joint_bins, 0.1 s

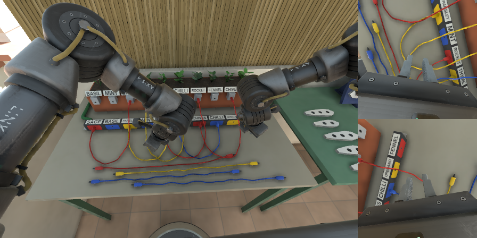R joints 108 31 -132 122 -77 -24 64, 497 -354 133, 32 -37 -87, -88 -45 -13, 25. L joints 108 -14 -126 107 -75 -3 86, 478 70 131, 35 34 -87, 83 -54 13, 25. Torso joints 754. Base. Camera 128 -8 648, 66 -6 -75, -10 -100 0

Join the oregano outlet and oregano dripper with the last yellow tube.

128 121 124 132 128 136 149 59 131 130 123 135 132 135 141 59 127 128 128 128
